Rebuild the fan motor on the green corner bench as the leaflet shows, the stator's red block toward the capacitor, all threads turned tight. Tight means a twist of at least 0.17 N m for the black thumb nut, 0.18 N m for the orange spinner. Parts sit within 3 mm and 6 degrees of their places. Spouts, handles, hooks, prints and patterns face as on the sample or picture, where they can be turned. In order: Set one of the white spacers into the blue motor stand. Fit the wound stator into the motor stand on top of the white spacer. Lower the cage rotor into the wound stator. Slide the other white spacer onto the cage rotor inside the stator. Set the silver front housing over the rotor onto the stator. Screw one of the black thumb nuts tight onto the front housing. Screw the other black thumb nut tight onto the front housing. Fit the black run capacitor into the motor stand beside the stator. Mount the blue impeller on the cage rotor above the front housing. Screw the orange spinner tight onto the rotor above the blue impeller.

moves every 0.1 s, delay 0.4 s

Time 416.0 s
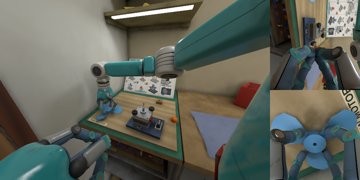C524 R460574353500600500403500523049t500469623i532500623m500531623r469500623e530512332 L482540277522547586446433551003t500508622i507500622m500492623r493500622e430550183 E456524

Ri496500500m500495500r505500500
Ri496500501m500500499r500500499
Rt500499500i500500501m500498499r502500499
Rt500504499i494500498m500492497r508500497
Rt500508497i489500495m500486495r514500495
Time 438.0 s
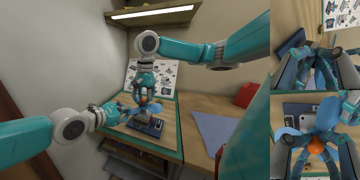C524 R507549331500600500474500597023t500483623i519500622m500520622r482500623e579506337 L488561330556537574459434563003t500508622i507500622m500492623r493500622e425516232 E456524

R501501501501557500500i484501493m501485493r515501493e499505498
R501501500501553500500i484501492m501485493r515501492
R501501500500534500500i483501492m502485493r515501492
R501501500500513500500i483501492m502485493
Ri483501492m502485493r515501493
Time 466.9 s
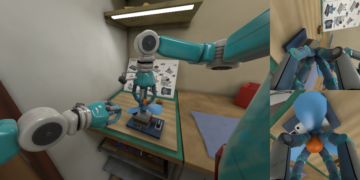C524 R507549331500600500530500596023t500481623i518500623m500517622r482500623e580505337 L481557324555538574459435564003t500508622i507500622m500492623r493500622e415519223 E456524

Ri481497491m499484492r520497490 L501499499
Ri481497491m498484492r520497490
Ri481497490m498484492r520497490
Ri481497490m498484492r520497490
R500497499i481497490m498484492r520497490
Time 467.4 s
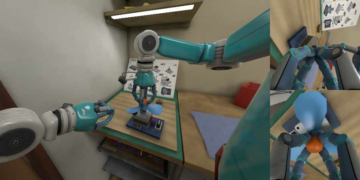C524 R507549331500600500530500595023t500481623i518500623m500518622r482500623e580505337 L475553318555538574459435563003t500508622i507500622m500492623r493500622e410520217 E456524

Ri481496490m498484492r520497490
Ri481496490m498484492r520496490
Ri481496490m498484492r520496490
Ri481496490m498484492r520496490
Ri481496490m498484492r520496490
R500496499t500508497i490498496m499492497r511498496
Rt500501500i499500500m500499500r501500500
R500495499t500498500i501500500m500501500r499500500
Rt500498499i503500499m500503499r498500499
R501495499t500497499i503500499m500503499r497500499
R501496499t500492500i509500500m500508500r492500500
R501495499t500490500i511500500m500511500r489500500e500494502
R501491499500499500500e500489504
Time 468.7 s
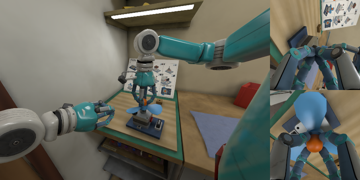C524 R507549331500600500530500595027t500479624i520500624m500519623r480500624e579505337 L475553318555538574459435564003t500508622i507500622m500492623r493500622e410520217 E456524

R501482499t500496500m500506500e500482506
R500474500500500500500e499476508
R500469500e498470509
R500468499e497475507
R500472499e498480505
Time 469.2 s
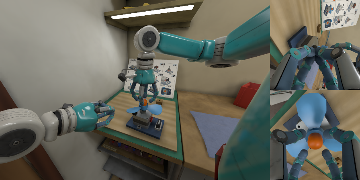C524 R507546331500600500529500596046t500470623i529500623m500529623r471500623e579502338 L475553318555537574459435563003t500508622i507500622m500492623r493500622e410520217 E456524

R501480500e499485503
R501488500e500489502
hold
hold
hold
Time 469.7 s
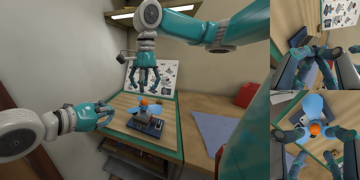C524 R507531331500600500529500596049t500469623i531500623m500531623r468500623e578489342 L475553318555537574459435563003t500508622i507500622m500492623r493500622e410520217 E456524

hold
hold
hold
R500500499
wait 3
L499497497t500499500i498500499m500503499r502500499
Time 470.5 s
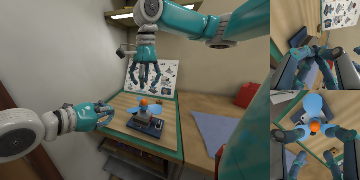C524 R507529331500600500529500596049t500469623i532500623m500531623r468500623e578486343 L475553318555537574459435563003t500508622i507500622m500492623r493500622e410520217 E456524

L497496495t500504500i504500500m500497499r496500500
L496496494t500509501i510500501m500490500r490500501
L496496494t500510501i512500501m500489500r488500501
L496496494t500508501m500490501
L496496494
L497496494
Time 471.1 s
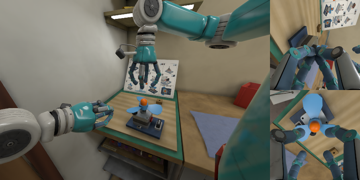C524 R507529331500600500529500596049t500469623i532500623m500531623r468500623e578487343 L474553317555538574459434563006t500510622i509500622m500491622r491500622e409520216 E456524

L498496494
L499497496
hold
hold
hold
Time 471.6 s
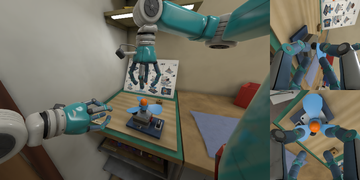C524 R507529331500600500529500596049t500469623i532500623m500531623r468500623e578487343 L472551314555538574459435564026t500520623i520500623m500480623r480500623e406520214 E456524

hold
hold
hold
hold
hold
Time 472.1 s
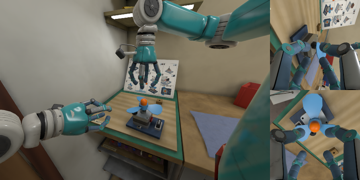C524 R507529331500600500529500596049t500469623i532500623m500531623r468500623e578487343 L472551313555538574459435564026t500520623i520500623m500480623r480500623e406520213 E456524

hold
hold
hold
hold
hold
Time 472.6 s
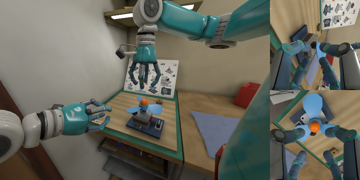C524 R507529331500600500529500596049t500469623i532500623m500531623r468500623e578487343 L472551313555538574459435564026t500520623i520500623m500480623r480500623e406520213 E456524

done
